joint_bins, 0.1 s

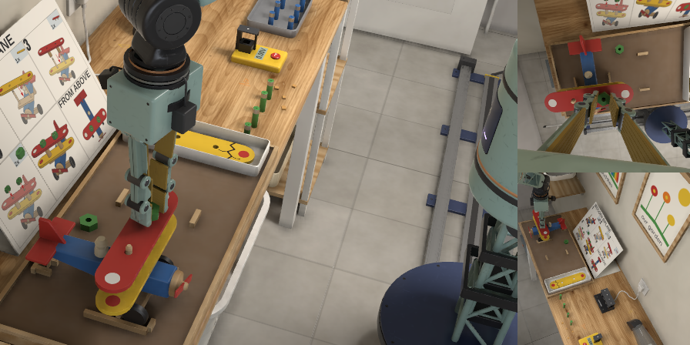R joints -45 51 82 0 47 62, 669 640 190, 0 0 -100, -29 -96 0, 29. Torso joints 210. Camera 352 1591 1076, 13 -77 -63, -96 -25 12

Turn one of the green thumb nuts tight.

128 128 128 128 128 159 33 128
